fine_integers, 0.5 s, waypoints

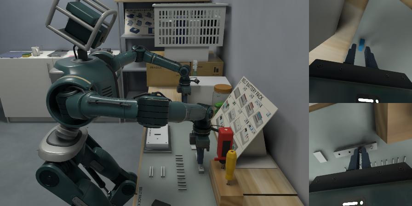R 502 -148 42, 0 -1 -100, 0 -100 1, 8. L 481 433 43, 0 0 -100, 22 -98 0, 24. Base. Camera 355 -1007 643, -4 92 -38, 100 3 -1
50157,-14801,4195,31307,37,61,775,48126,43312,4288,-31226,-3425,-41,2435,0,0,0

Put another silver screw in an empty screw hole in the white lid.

46681,-11820,9929,31308,46,60,504,48116,43317,4297,-31226,-3426,-45,2435,-4,0,0
